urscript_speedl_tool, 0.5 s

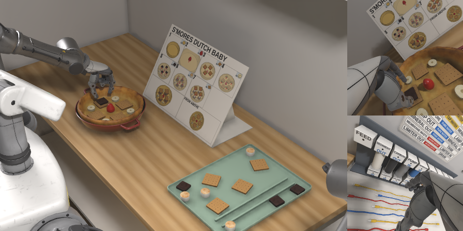R 436 926 852, 0 100 0, 97 0 24, 104, tips 9 -10 133, 25 112 135, 7 113 135, -11 113 131. L -276 1093 1729, 0 100 0, -81 0 -59, 24, tips 14 -22 134, 17 -79 135, 7 -47 80, -11 -43 71. Base. Camera 1163, -1 57 82, 100 1 0

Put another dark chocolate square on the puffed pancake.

speedl(in_tool([-0.001, 0.000, 0.000, 0.00, 0.00, 0.00]), a=5) # right
rq_move(0) # right
set_thumb([0.000, 0.000, 0.000]) # right
set_index([0.000, 0.000, 0.000]) # right
set_middle([0.000, 0.000, 0.000]) # right
set_ring([0.000, 0.000, 0.000]) # right
speedl(in_tool([0.217, -0.043, -0.054, 0.00, 0.00, 0.02]), a=5) # left
rq_move(196) # left
set_thumb([0.000, 0.000, 0.000]) # left
set_index([0.000, -0.002, 0.000]) # left
set_middle([0.000, 0.000, 0.000]) # left
set_ring([0.000, 0.000, 0.000]) # left
set_base([0.000, 0.000, 0.000])
